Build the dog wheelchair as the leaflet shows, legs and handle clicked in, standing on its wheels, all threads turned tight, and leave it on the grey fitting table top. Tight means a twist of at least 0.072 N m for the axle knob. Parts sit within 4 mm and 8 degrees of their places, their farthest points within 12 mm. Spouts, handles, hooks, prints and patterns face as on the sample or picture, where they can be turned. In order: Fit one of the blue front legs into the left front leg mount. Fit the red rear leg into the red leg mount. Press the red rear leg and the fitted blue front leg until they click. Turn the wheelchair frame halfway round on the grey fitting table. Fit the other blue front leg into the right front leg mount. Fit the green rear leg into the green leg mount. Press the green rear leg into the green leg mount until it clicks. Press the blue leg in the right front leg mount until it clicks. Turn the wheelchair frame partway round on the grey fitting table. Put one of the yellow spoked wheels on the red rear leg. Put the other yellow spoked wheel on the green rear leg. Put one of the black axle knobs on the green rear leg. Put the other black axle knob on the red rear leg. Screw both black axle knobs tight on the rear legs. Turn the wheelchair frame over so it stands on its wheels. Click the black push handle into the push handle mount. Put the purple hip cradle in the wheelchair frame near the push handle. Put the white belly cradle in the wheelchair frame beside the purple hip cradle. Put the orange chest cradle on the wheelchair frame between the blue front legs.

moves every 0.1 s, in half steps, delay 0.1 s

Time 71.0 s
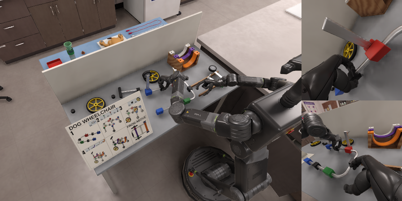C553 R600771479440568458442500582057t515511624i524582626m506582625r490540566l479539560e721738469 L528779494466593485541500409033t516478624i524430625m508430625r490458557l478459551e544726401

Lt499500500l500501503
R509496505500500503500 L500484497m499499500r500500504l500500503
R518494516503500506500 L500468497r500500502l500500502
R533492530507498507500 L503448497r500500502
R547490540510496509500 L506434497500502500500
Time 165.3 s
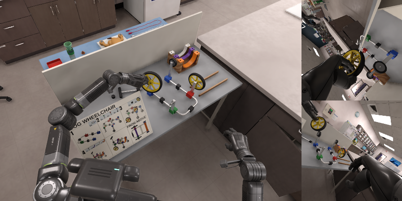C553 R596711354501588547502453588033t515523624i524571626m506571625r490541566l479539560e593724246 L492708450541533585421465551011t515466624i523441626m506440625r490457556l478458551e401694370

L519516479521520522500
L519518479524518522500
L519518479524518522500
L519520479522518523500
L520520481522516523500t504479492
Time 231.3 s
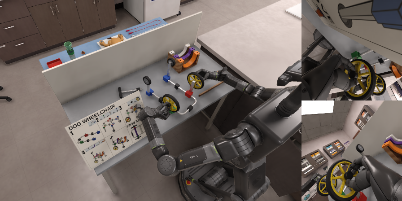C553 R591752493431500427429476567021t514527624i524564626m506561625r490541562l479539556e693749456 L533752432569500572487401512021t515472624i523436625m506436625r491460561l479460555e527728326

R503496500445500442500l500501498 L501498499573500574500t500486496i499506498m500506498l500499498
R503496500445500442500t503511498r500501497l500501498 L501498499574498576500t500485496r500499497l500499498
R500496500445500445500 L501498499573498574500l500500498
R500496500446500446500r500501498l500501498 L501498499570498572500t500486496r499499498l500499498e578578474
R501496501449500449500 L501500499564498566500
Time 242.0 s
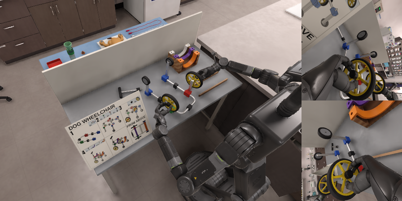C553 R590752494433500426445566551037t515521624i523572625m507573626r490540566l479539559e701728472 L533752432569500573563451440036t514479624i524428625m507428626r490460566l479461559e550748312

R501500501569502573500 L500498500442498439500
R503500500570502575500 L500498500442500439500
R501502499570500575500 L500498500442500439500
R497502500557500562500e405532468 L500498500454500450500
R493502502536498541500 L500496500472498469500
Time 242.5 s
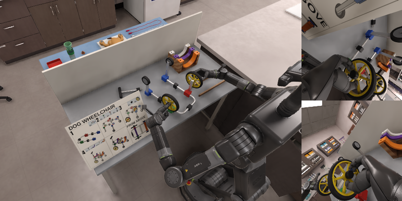C553 R590752494432501427428478566037t515521624i523572625m507573626r490540566l479539560e691748457 L533752432568500573519404482036t514479624i524428625m507428626r490460566l479461559e534736319

R494500500518498519500 L501496501485498484500
R500496500507498507500 L503496500
hold
L504498498
Ri500499500m500499500
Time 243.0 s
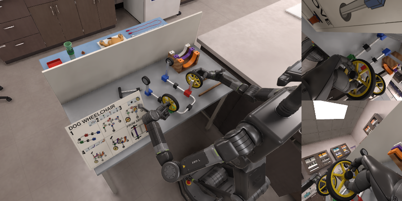C553 R589752495433501426434454560037t515521624i523572625m507573626r490540566l479539560e680748456 L532752432567500574504400496036t514479624i524428625m507428626r490460566l479461559e532734323

Rt500504501i500495500m500494500
hold
R503498500t500504500i500495500m500494500
Rt500506500i500495500m500494500
Rt500506500i500495500m500494500
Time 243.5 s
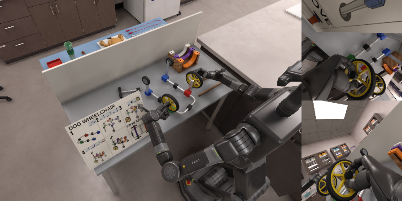C553 R589752495433501426434454560025t515526625i523567626m506565626r490540566l479539560e680748456 L532752432567500574504400496036t514479624i524428625m507428626r490460566l479461559e532734323

Ri500497500m500494500
Rt500503499m500498499
Rt500509497i499495498m500496497r500500498l500501499
Rt501513496i499493498m499494497r500500497l501500497
Rt501511497i499494498m499495498
R503498500490500491500r500500497l501501497
R503498500475500474500r500500497l501500497
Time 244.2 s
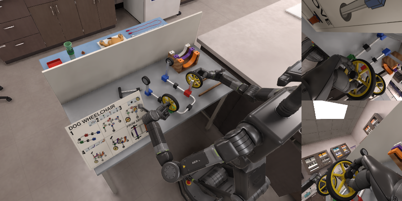C553 R589752495433501426434454560021t515528624i524565625m506562625r490540564l479539557e680748456 L532752432567500574504400496036t514479624i524428625m507428626r490460566l479461559e532734323

R503498500458500454500
R503498500442500436500t501511497r500500497l500500498
R503496500433502428500r500500497l500500498
R503496500431502427500t501513497i499493498l500500498e561428561
R501498499430502425500t502514496m500495498r499501498l500501498
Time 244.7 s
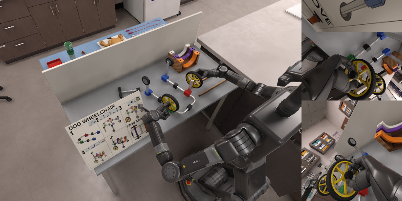C553 R589752495433501426426514566020t514528624i524565625m506562625r491540559l479539554e695744461 L532752432567500574504400496036t514479624i524428625m507428626r490460566l479461559e532734323

R500498500428500424500i499492498
R500498500428500424500r499501499
R501498501428500424500r500501499l500501499
R500500500431500424500
R500500500431500424500e404442526
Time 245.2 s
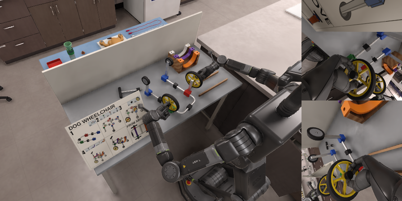C553 R589752495433499426465588531020t514528624i524564625m506561625r490541557l479541552e694724475 L532752432567500574504400496036t514479624i524428625m507428626r490460566l479461559e532734323

R501500499437500432500i499494498r500501499l500501499
R501500499449500446500
R500500497469498466500
R501500496485498484500
Rt505515497r500501500
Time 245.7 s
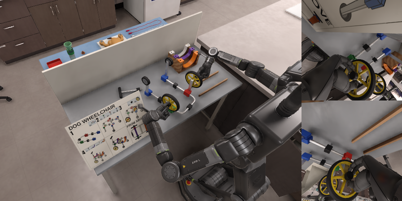C553 R589752495432501426517597485020t513527624i524563625m506561625r490542556l478542551e672713478 L532752432567500574504400496036t514479624i524428625m507428626r490460566l479461559e532734323

hold
R503498500500500500500
hold
Rt503516496m500497499
hold
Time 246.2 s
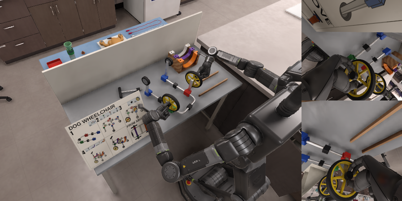C553 R589752495432502426520597484020t515527624i524564625m506561625r490543556l478542550e671712478 L532752432567500574504400496036t514479624i524428625m507428626r490460566l479461559e532734323

hold
Rt502508498i499496499m500498499
Rt500501500i500499500m500499500
Rt500499500i500501500m500501500
Rt500499500i500502500m500502500
Rt500499500i500503500m500503500
Rt501498500i500503500m500503500
Rt501494500i500506500m500509500r500498502l500499501
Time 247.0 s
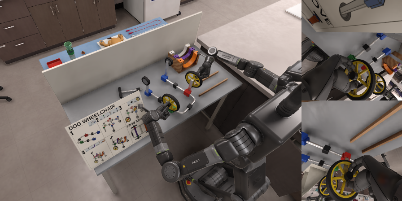C553 R589752495432501426520597484026t514524625i524567625m506563625r490543556l478542551e671713478 L532752433567500574504400496036t514479624i524428625m507428626r490460566l479461559e532734323

Rr500499504l501498505
Rt500498499l500498504
Rt500501500m501503500r500499506l501498506
R503498497508500510500
R503500497523498529500t500501500r500499505l501499504
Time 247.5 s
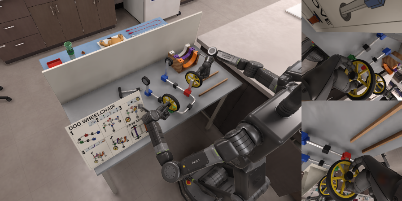C553 R589752495432501426520597484037t515520624i524572625m506572625r490541561l478540555e671713478 L532752432567500574504400496036t514479624i524428625m507428626r490460566l479461559e532734323

R503502497542498549500r500500502
R504500498561500566500r500500502
R504498498572502579500
R504496498576500583500e583560468
R503496500575500581500
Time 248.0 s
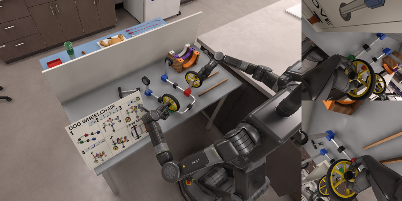C553 R589753495433500426472593525036t515521624i524572625m507573625r490540566l479539559e692723476 L532752432567500574504400496036t514479624i524428625m507428626r490460566l479461559e532734323

R500498500573502580500
R500500500570502577500
R501498499569502576500
R503498500569502576500
R501500499570500577500e408556443
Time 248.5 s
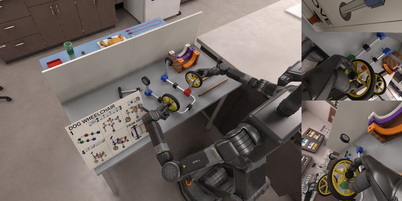C553 R589752495433500426427521565036t515521624i524572625m507573625r490540566l479539559e697743462 L532752432567500574504400496036t514479624i524428625m507428626r490460566l479461559e532734323

R501502499569500576500
R497502500552498558500 L504498498
R496498504530496535500 L507498498500498500500
R499496504514496518500
L506496497
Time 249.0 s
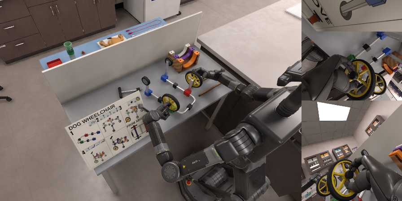C553 R588752496434500425436448557036t515521624i524572625m507573625r490540566l479539559e674746457 L532752432567500575504400496036t514479624i524428625m507428626r490460566l479461559e532734322

hold
hold
hold
hold
Rt500505500i500495500m500495500
hold
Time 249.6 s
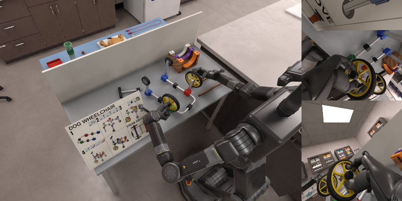C553 R588752496434499425437445555036t515521624i524572625m507573625r490540566l479539559e672745458 L533752432566500575504400496036t514479624i524428625m507428626r490460566l479461559e532734322

Rm500495500
Rt500504500i500495500m500495500
Rt500504500m500495500 L503498500
Ri500495500m500495500
Rt499500500i500499500m500499500
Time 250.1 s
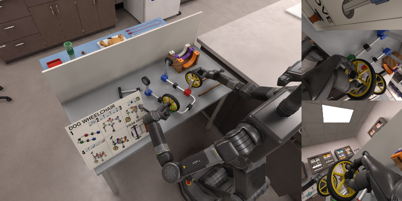C553 R588752496434499425437445555023t515527625i524565626m507564626r490540566l479539559e672745458 L533752432566500575504400496036t514479624i524428625m507428626r490460566l479461559e532734322

Rt500506499i499496499m500498499
Rt501513497i499494498m499495498r500500497l500501498
Rt501518494i498491497m499492496l501500497
R503498500494500492500t501517495
R503498500480500477500t501517495i498490497m500491497r500500497l501500497
R504498501463500458500
R503498500446500440500r500500497l500500498
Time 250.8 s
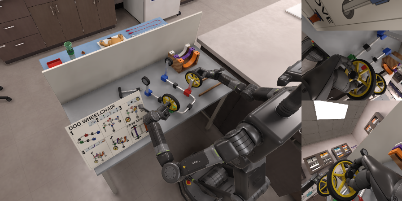C553 R588752496435500424431459560020t515529624i524564625m506563625r491540562l480539555e675747457 L533752432566500575504400496036t514479624i524428625m507428626r490460566l479461559e532734322

R503498500439500431500m500492497r499500497l500500498
R503498500434500427500
R503498500433500425500r500501497l500501498e556442554
R503498500433500425500
R501498499433500425500
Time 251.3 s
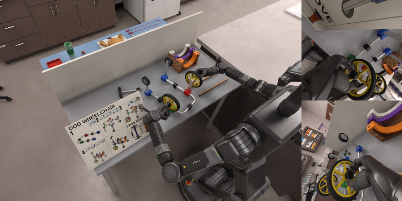C553 R588752496435500424432543559020t515529624i524564625m506563625r490541558l479540553e694742463 L533752432566500575504400496036t514479624i524428625m507428626r490460566l479461559e532734322

R501498499433500425500
R501498501439502431500i499491498r499501499l500501499
R501498501450500441500
R503498500466500461500e461462519
R501498499484500482500
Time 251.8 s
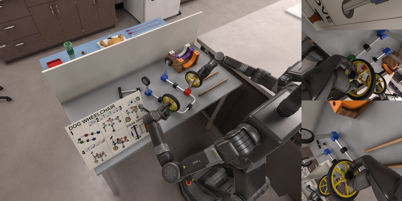C553 R588752496434500425476595521020t515528624i524563625m506563625r490542556l478541551e688725475 L533752432566500575504400496036t514479624i524428625m507428626r490460566l479461559e532734322

Rm499493498r500502499l500501500
hold
hold
Lt501495500i500504500m500506499
hold
Li500504500
